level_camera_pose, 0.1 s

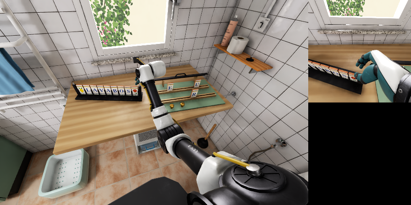R -96 443 613, -55 83 5, 6 -2 100, 19, tips 15 30 124, 24 64 126, 6 64 125, -10 40 64, -21 39 59. Base. Camera 570, 2 72 70, 100 -2 0
R476611403445583505506498600019t500500500i500500500m500500500r500500500l500500500 B500500500

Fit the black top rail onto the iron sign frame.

R488608408452587513505488599020r500500502
